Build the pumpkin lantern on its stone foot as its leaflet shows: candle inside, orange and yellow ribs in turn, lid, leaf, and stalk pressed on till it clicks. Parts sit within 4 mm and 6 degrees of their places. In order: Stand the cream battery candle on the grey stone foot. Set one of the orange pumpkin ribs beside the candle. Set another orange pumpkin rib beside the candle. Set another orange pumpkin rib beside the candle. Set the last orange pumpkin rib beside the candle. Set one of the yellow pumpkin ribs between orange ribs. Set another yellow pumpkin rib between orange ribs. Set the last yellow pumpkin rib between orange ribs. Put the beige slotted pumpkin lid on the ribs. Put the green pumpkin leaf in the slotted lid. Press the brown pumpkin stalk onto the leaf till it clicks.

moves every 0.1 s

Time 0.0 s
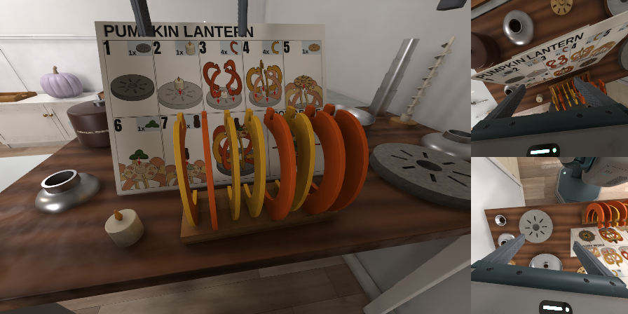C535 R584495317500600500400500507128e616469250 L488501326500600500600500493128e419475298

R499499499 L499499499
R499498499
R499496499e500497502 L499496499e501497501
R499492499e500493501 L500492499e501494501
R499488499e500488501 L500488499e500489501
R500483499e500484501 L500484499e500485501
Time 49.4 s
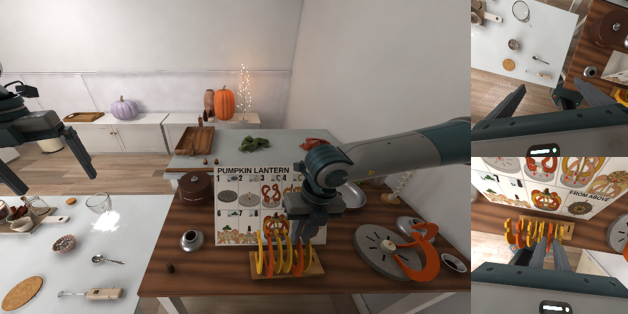C535 R549623318500600500600500505019e630534309 L392577329500600500591500542128e343541267

R501522499e499516506
R501513499e501510503
Re501504501
R501502499
hold
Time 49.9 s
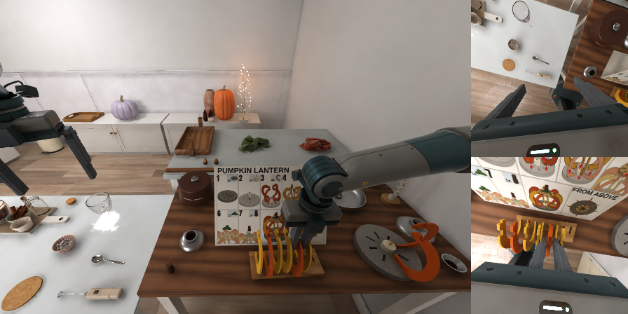C535 R549628318500600500600500505019e630537310 L392577329500600500591500542128e343541267

hold
R501499499500500500481
R501499499
hold
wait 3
R501494499
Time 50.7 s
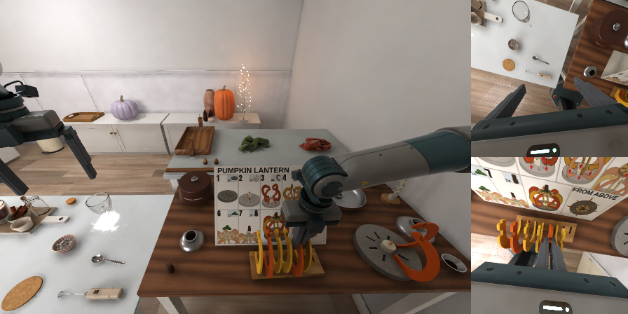C535 R549628318500600500600500505005e630537310 L392577329500600500591500542128e343541267

R501487499
R501473499
R501460499
R501441499e504465484
R502427499e504457479
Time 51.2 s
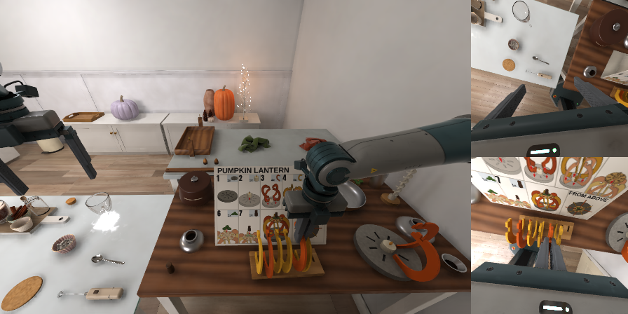C535 R549617318500600500600500505005e631531307 L392577329500600500591500542128e343541267

R504416499500501500500e504453474
R508411499500503500500e507456470
R515411500499510500500e510460466
R523413502499517500500e513464462
R534420503499526500500e516470459
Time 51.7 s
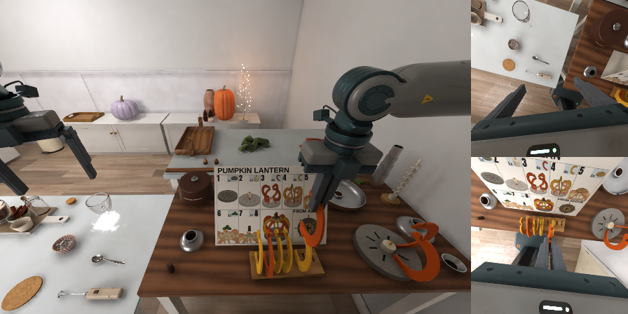C535 R553583318500600500600500497005e635513295 L392577329500600500591500542128e343541267

R544428505500534500500
R557441507500539500500
R568454509500541499500
R579469510500543499500
R586482511500544499500e533517458
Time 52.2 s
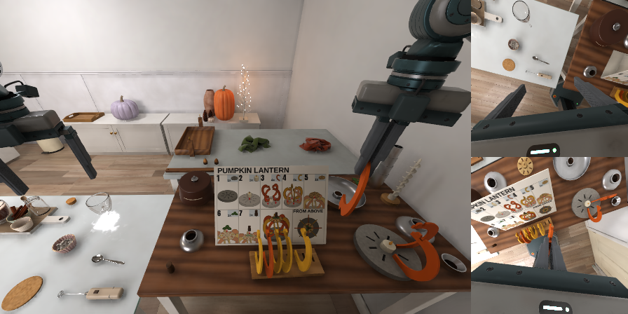C535 R574560322499600500586501449005e645509277 L392577329500600500591500542128e343541267

R589498512500545499500e533524460
R589512512500545499500e531529464
R582527511500544499500e528533470
R574539510500542499500e525535474
R561554508500540498500
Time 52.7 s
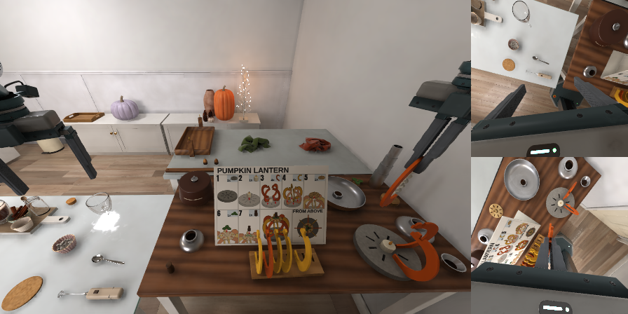C535 R607564327498600500541501409005e658521262 L392577329500600500591500542128e342541267

R550567507500537498500
R538579505500530498500
R528586503500521499500e514537488
R518588501500512500500
R511586500
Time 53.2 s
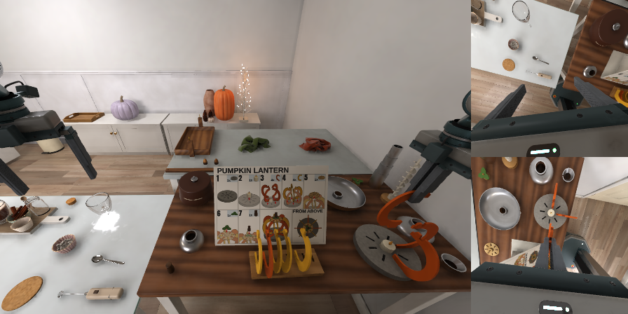C535 R622595330500600499503499400005e664536257 L392577329500600500591500542128e342541267

R505578499501502500500
R502567498
R501549499
R500533498
R500517499
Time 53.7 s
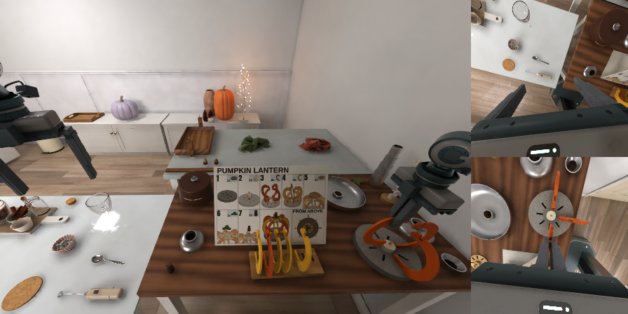C535 R624619330500600500502500400005e666545256 L392577329500600500591500542128e342541267

hold
R500501499
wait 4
R499499499
hold
hold
